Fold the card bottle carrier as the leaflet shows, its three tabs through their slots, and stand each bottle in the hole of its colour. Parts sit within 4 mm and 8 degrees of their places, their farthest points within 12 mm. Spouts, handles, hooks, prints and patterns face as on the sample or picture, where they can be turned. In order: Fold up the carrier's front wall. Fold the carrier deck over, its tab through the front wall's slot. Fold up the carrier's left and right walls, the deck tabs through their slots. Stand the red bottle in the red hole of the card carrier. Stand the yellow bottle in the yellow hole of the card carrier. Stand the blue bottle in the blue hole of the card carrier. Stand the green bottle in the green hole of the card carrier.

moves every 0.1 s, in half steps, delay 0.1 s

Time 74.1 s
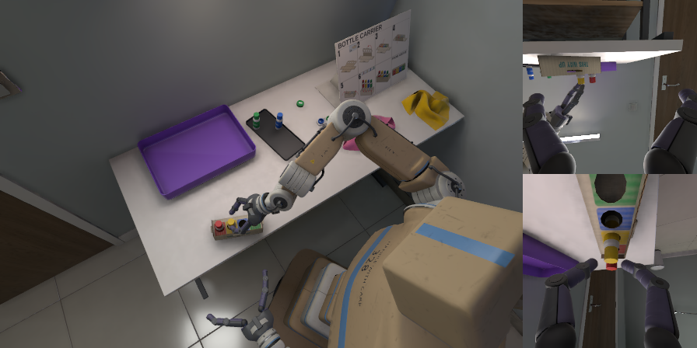C563 R484714320436576494509500400039t500471646i500527647e561639362 L487722267442526578420500440126t500601627i500400630e509706162

R548458575500506500500e560474554
R555484602500508500500e574492567
R557496615500510500500e584504570
R560496618500512500500e592512567
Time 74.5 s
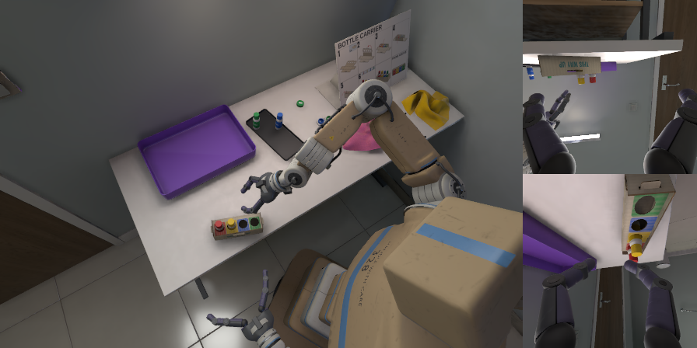C563 R495707341435576498503500400043t500470646i500530646e579634377 L487722267443526578420500440126t500601627i500400630e509706162

R559496616500512500500e593514556
R559496616500510500500
R556496612501510498500
R557498615501512498500
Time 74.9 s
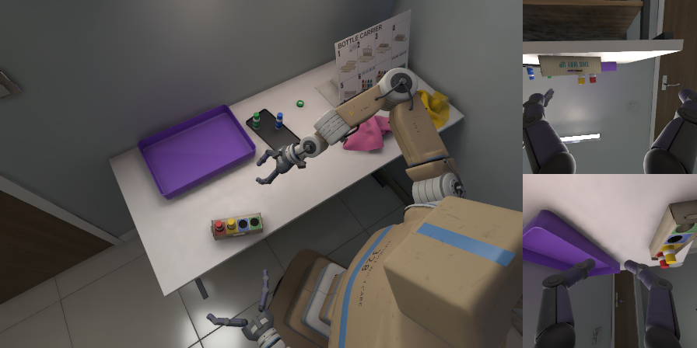C563 R506706363435576502497500400044t500470646i500530646e595637386 L488722267443526578420500440126t500601627i500400630e509706162

R557496615500512500500
R558496613500510500500e578520514
R559496616500510500500e574516507
R557496615500512500500
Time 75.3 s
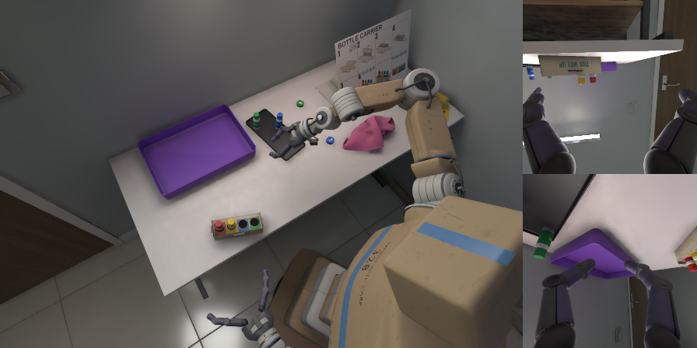C563 R520706392436576508488500401044t500470646i500530646e619643392 L488722267442526578420500440126t500601627i500400630e509706162

R557496615501512498500
R556496612501510498500
R556496614503512499500
R548500606502512501500
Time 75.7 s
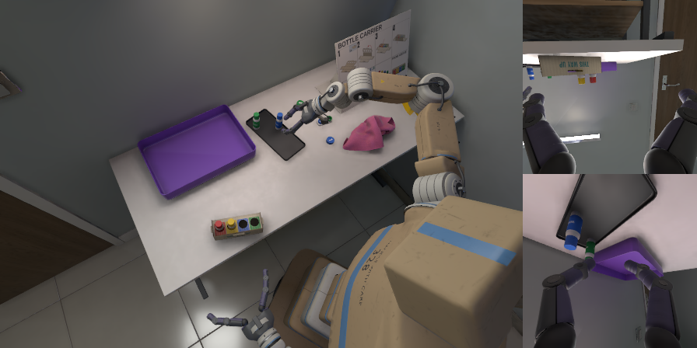C563 R532706417437577513480500402044t500470646i500530646e629647392 L488722267442526578420500440126t500601627i500400630e509706162

R525512577500508500500
R503520548
R495512520503502499500
hold
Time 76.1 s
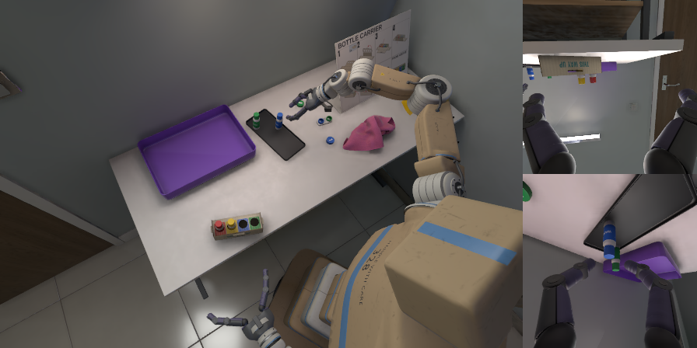C563 R535710429437577515477499403044t500470646i500530646e627648392 L488722267442526577420500440126t500601627i500400630e509706162

hold
hold
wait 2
R498498495
R497496492
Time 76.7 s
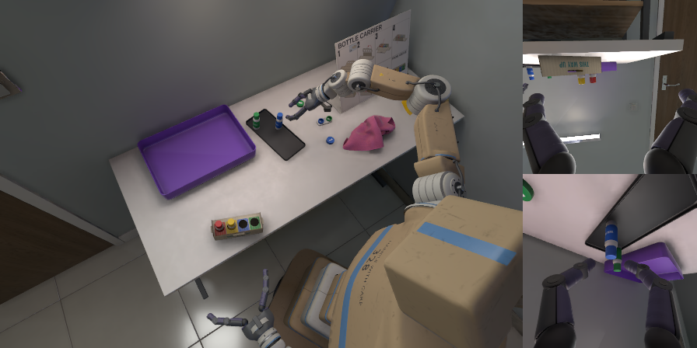C563 R535710429438577515476500403044t500470646i500530646e627648392 L488722267442526577420500440126t500601627i500400630e509706162

hold
hold
R486514502500502500500t500502500i500498500e479494501
R471530504t500505500i500495500
